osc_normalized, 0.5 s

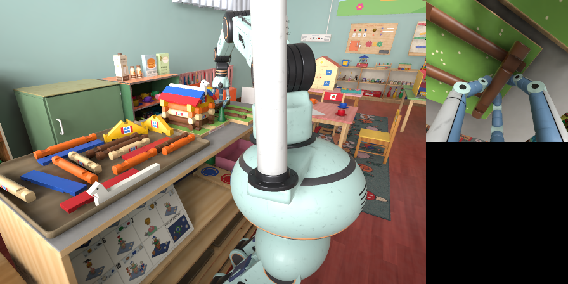R 441 -507 873, 0 0 -100, 100 -2 0, 29, tips 0 -19 149, 21 13 148, -21 13 147. Base. Camera -206 589 1197, 49 -78 -40, -84 -54 1

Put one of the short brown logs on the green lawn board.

[0.020, -0.009, -0.053, 0.019, 0.005, 0.000, 0.81, 0.000, 0.000, 0.000, 0.000, 0.000, 0.000, 0.000, 0.000, 0.000, 0.000, 0.000, 0.000]
